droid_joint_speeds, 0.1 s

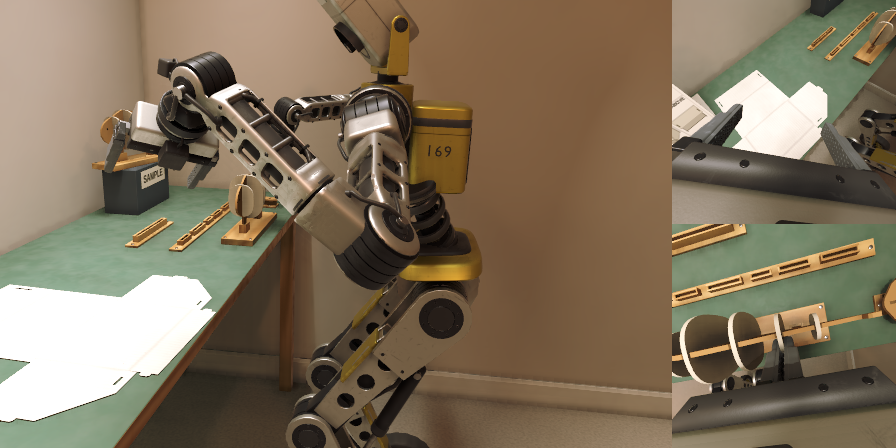R joints 71 83 -76 134 -111 75 52, 371 -306 117, 34 0 -94, 1 -100 0, 4. L joints -19 64 55 121 105 -85 137, 363 369 276, 57 -50 -65, -79 -55 -27, 110. Torso joints 327. Base. Camera -3 1155 443, 11 -95 -28, -99 -13 4

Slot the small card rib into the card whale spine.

[0.00, 0.01, 0.00, 0.01, -0.02, -0.01, 0.01, 0.82, 0.00, 0.00, 0.00, 0.00, 0.00, 0.00, 0.00, 0.00, 0.000, 0.000, 0.000, 0.00]
